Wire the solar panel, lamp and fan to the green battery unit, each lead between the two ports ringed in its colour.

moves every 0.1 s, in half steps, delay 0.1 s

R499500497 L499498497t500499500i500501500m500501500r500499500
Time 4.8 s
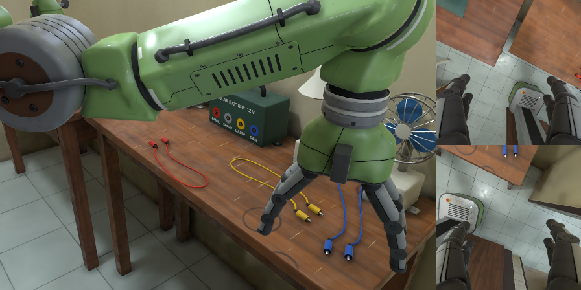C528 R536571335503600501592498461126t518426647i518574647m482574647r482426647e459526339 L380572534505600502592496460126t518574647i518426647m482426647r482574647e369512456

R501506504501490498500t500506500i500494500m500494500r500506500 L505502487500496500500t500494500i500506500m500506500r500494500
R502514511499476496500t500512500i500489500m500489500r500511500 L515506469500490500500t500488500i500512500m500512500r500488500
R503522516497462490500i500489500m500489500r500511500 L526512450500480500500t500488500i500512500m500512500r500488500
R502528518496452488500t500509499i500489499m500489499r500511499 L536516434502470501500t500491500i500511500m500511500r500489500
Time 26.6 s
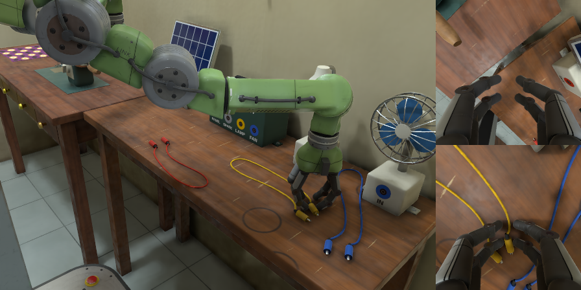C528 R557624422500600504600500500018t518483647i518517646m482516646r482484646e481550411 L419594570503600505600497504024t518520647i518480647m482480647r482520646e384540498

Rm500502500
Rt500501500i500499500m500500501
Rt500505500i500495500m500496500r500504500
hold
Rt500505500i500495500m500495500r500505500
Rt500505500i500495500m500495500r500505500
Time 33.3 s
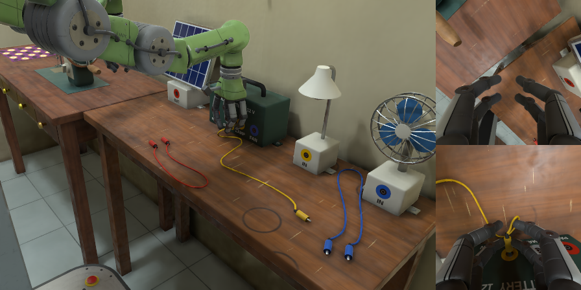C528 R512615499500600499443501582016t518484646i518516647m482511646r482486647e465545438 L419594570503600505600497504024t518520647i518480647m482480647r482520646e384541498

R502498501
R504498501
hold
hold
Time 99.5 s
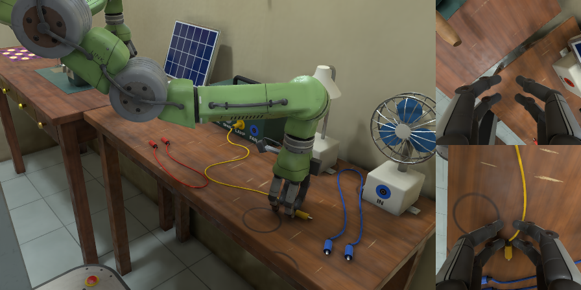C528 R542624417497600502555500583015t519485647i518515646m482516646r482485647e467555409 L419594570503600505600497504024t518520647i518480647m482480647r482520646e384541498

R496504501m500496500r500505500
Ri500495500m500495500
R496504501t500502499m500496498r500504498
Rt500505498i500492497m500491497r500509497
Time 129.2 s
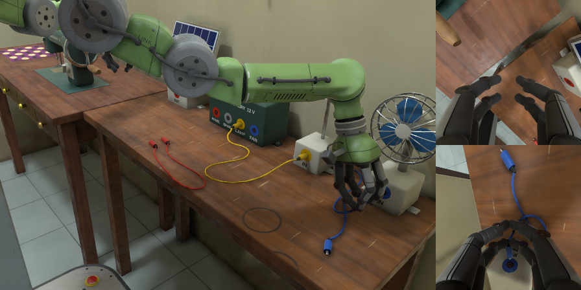C528 R580615410527593474443537574000t519496647i518507648m482508647r482491647e488546414 L419594570503600505600497504024t518520647i518480647m482480647r482520646e384541498

R511498510501500498500
R508500507
R504498506
R502496505
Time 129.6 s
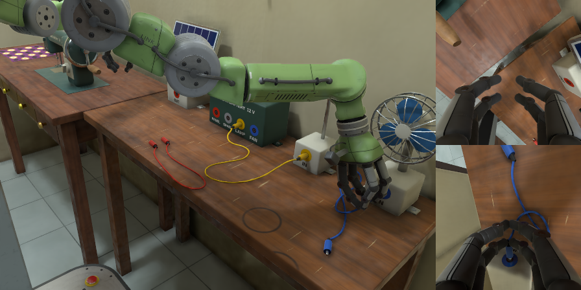C528 R583615412528593474444537574000t519496647i518507648m482508647r482491647e490545415 L419594570503600505600497504024t518520647i518480647m482480647r482520646e384541498

hold
hold
hold
hold
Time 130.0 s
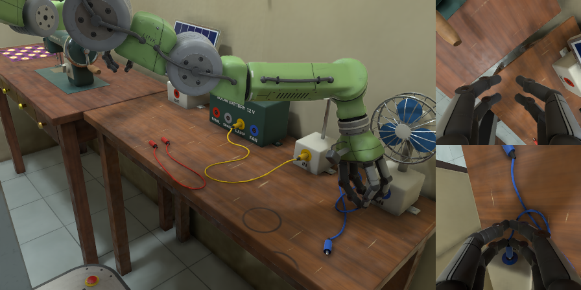C528 R583615412528593474444537574000t519496647i518507648m482508647r482491647e490545415 L419594570503600505600497504024t518520647i518480647m482480647r482520646e384541498

R501498503
R505496504
R508494507
R511494510
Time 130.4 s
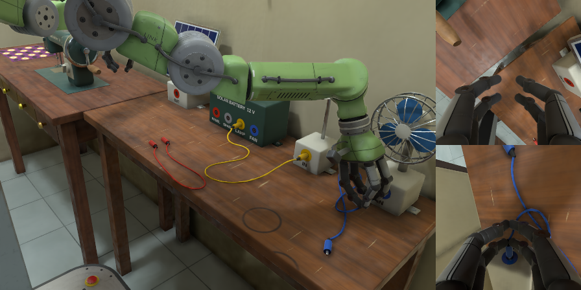C528 R584615413528593474444537574000t519496647i518507648m482508647r482491647e491544415 L419594570503600505600497504024t518520647i518480647m482480647r482520646e384541498

R507496509
R506494506t500510495i500484492m500488494r500511495
Rt500511495i500483492m500487494r500512495
hold
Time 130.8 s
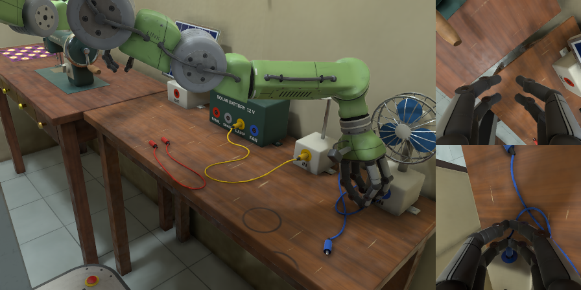C528 R584615413527593474444537574000t519496647i518507648m482505646r482494646e492544416 L419594570503600505600497504024t518520647i518480647m482480647r482520646e384541498

Rt500508496i500488494m500492496r500507497
Rt500505497i500492496m500496498r500503498
Rt500504497i500493496
Ri500493497r500503499
Rm500496498
Rt500504498
R510494508
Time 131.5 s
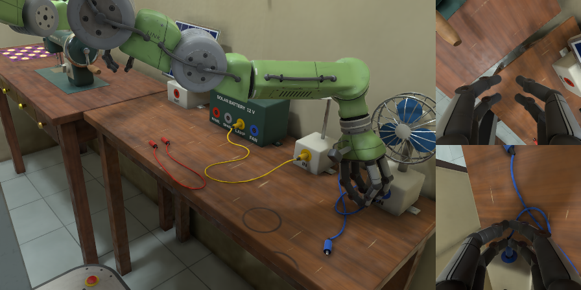C528 R584615413527593474444537574000t519495647i518507647m482506646r482493646e492544416 L419594570503600505600497504024t518520647i518480647m482480647r482520646e384541498

R514494509i500494497
hold
Rt500504498
hold
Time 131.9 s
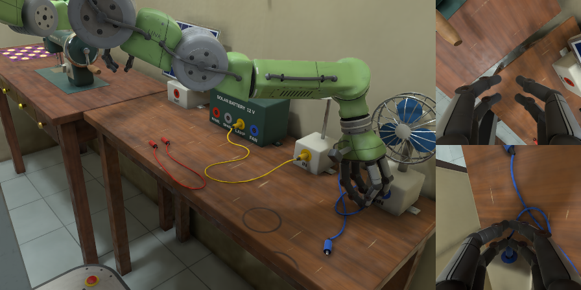C528 R584615413527593474443537574000t519495647i518507647m482506646r482493646e493543416 L419594570503600506600497504024t518520647i518480647m482480647r482520646e384541498

Rt500503498m500496499
hold
R515492512i500495498
R518492515
Rm500497498
R519490513
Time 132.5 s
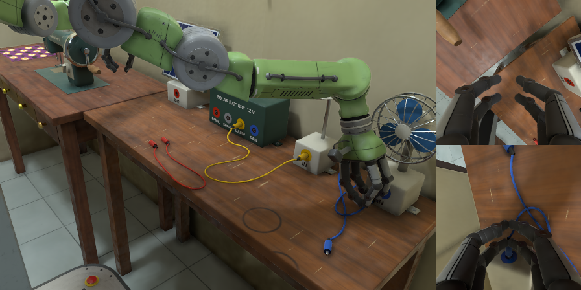C528 R584615413526593474444537574000t519495646i518507647m482506646r482493646e494543416 L418594570503600506600497504024t518520647i518480647m482480647r482520646e384541498

Rt500503498
hold
hold
R520490516
R523490519i500496498
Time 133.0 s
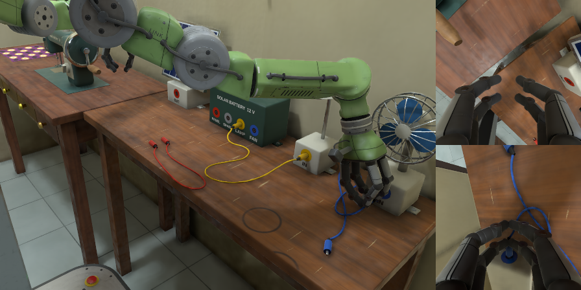C528 R584615413526593473444537574000t519494646i518507647m482506646r482493646e494542416 L418594570503600506600497504024t518520647i518480647m482480647r482520646e384541498

hold
hold
hold
R517488512t500503499r500503499
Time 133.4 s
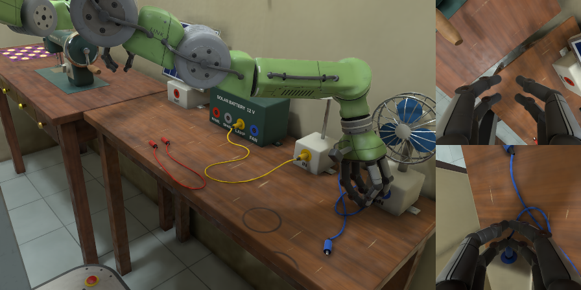C528 R584615413526593473444537574000t519495646i518507646m482506646r482493646e495542417 L418594570503600506600497504024t518520647i518480647m482480647r482520646e384541498

R511486506
R509490503t500500499m500497499r500502499
R506494502t500503498
R509494505
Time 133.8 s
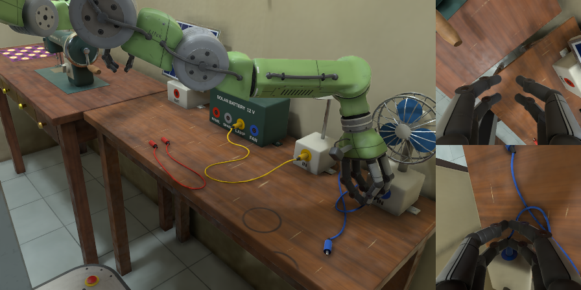C528 R585614414527593474443537573000t519494646i518507646m482506646r482494646e493543416 L419594571503600505600497504024t518520647i518480647m482480647r482520646e384541498

R512494508t500503499m500498499r500501499
hold
Rr500501499
R511494506
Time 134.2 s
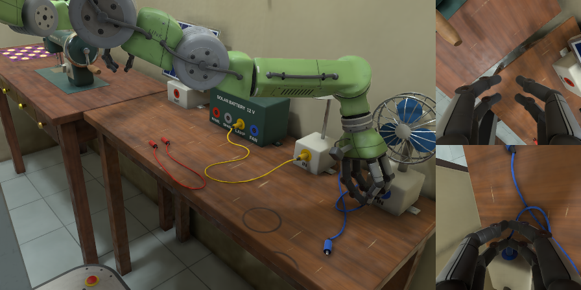C528 R585614414527593474443537574000t519494646i518507646m482506645r482494645e494543416 L419594570503600506600497504024t518520647i518480647m482480647r482520646e384541498

hold
R509494505i500497499m500499500r500500499
R502496501t500497499i500502499m500504500r500496500
R495496496t500487500i500512500m500513501r500487501
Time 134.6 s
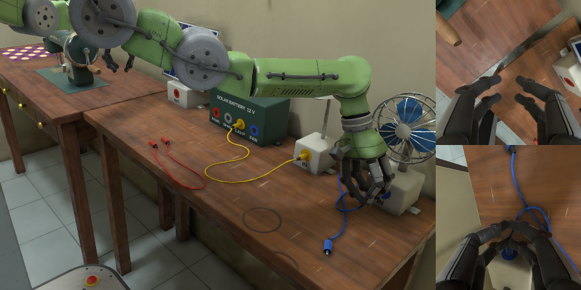C528 R585614414527593474443537574000t519494646i518507646m482506645r482494645e493543416 L419594570503600505600497504024t518520647i518480647m482480647r482520646e384541498

R493498495t500481500i500518501m500518501r500482502
R492496497503502499500t500485501r500486502
R482480496509508499500i500509501
R469466491518518498500t500499500i500502500m500503500r500498500
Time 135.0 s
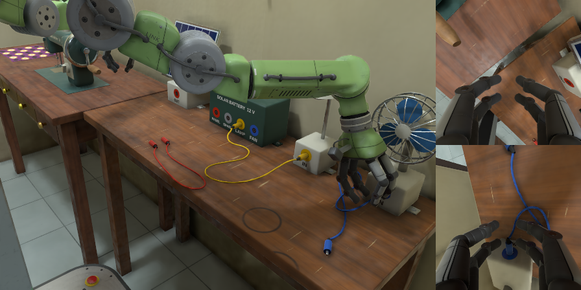C528 R583612413527593476446535576032t519476646i518524647m482523646r482477647e490545415 L419594570503600505600497504024t518520647i518480647m482480647r482520646e384541498

R464460483531536496500t500501500m500500501
R461464478540554495500i500499500m500499500r500501500
R464474477540566495500t500502500
R467482478537570496500i500499500m500499500r500501500
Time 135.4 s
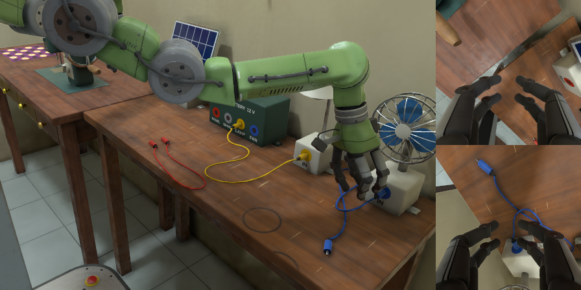C528 R576606410526596490473517595031t519477646i518523647m482523647r482477647e484547411 L419594570503600505600497504024t518520647i518480647m482480647r482520646e384541498

R469488479533572497500i500499500m500499500
R470492477529574497500i500499500r500501500
R471496475526576499500m500499500
R472500477522576497500t500501501i500499500m500499500r500501500
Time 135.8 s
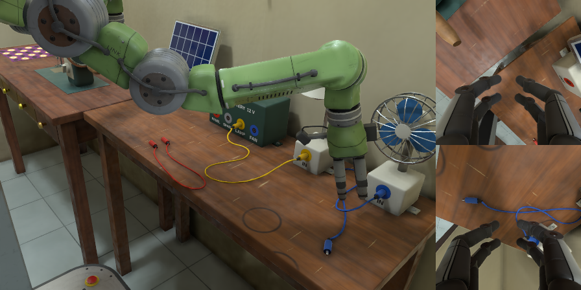C528 R569603405526597499535491593028t519478646i518522647m482522647r482478647e476551406 L419594570503600505600497504024t518520647i518480647m482480647r482520646e384541498

R474504478520576498500
R476506477519576500500
R480508478520578503500
R479512480519576507500
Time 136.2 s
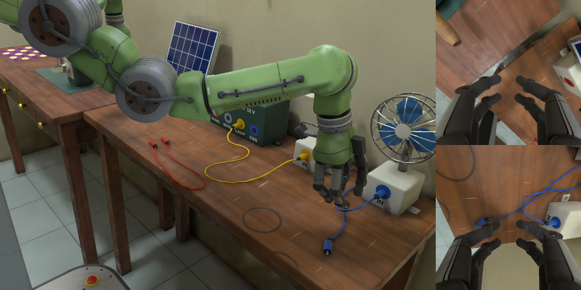C528 R564605400525597499581479555027t519479647i518522647m482521646r482479647e471554405 L419594570503600505600497504024t518520647i518480647m482480647r482520646e384541498

R482514479516576510500
R481518481517576512500
R484524484517574517500
R488528485515570522500
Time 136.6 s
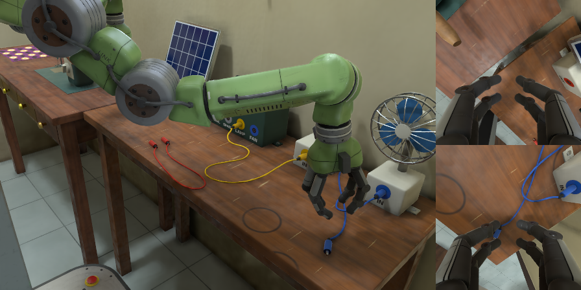C528 R560609396517599499598483507027t519479647i518522647m482521646r482479647e472555404 L419594570503600505600497504024t518520647i518480647m482480647r482520646e384541498

R493526489513556524500
R498522493510538520500
R499512497504520512500
hold
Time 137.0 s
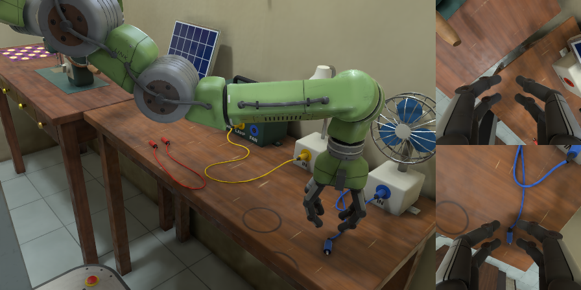C528 R559615395501600504595500468027t519479647i518522647m482521646r482479647e482552401 L419594570503600505600497504024t518520647i518480647m482480647r482520646e384541498

hold
hold
R503514503508500494500t500502500i500498500m500498500r500502500
R509532505515500493500t500505498i500493498m500495498r500506498
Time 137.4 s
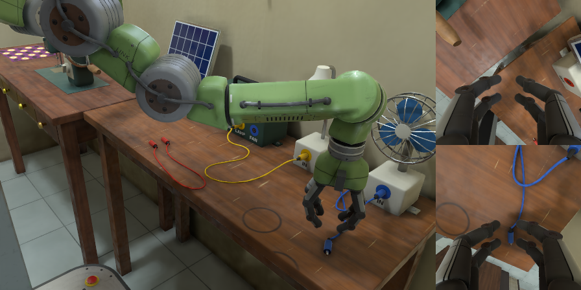C528 R559616395502600506595500468026t519479647i518521647m482521646r482479647e481552401 L419594570503600505600497504024t518520647i518480647m482480647r482520646e384541498

R506536502510498495500t500503500i500497500m500498500r500502500
R502530501t500502499i500497499m500498499r500502499
R498524499501500498500t500504499i500494498m500495499r500505499
R496516501t500499500i500500501m500501500r500499500
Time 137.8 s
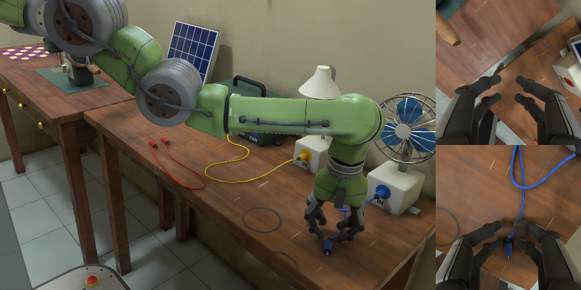C528 R560623396504599511595500469017t519483646i518517646m482518645r482483645e482553400 L419594570503600505600497504024t518520647i518480647m482480647r482520646e384541498

R497506501t500502499i500496499m500497499r500503499
Rt500498501i500502501m500501501r500499501
Rt500501500i500498499m500499500r500501500
Rt500504499i500494498m500494499r500506499
Rt500506498i500492497m500493498r500507498
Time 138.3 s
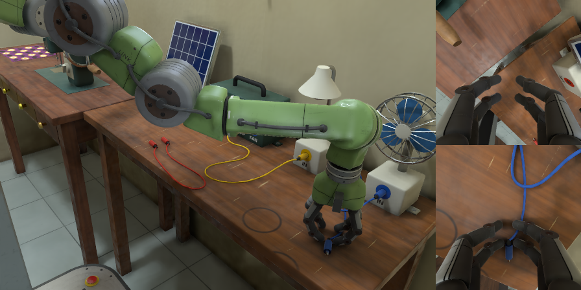C528 R560624396504599511595499468015t519484646i518515646m482516645r482484645e482553400 L419594570503600505600497504024t518520647i518480647m482480647r482520646e384541498

Rt500507498i500490497m500490497r500509497
Rt500506498i500492497m500492497r500508497
Rt500505499i500493498m500493498r500507498
Rt500504499m500493498r500507498
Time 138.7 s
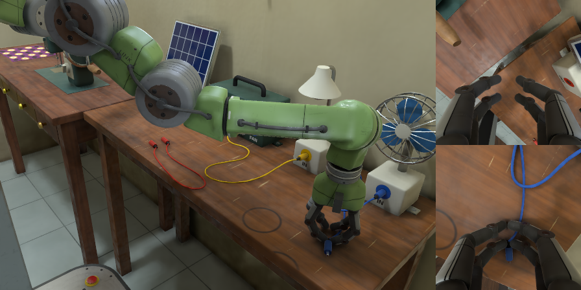C528 R560624396504599511595499468000t519491644i518506643m482510644r482490644e482554400 L419594570503600505600497504024t518520647i518480647m482480647r482520646e384541498

Ri500496499r500507498
Rt500504499i500495498m500492497r500508497
Ri500495498
Rt500504499m500492497r500509497
Ri500494498m500491497
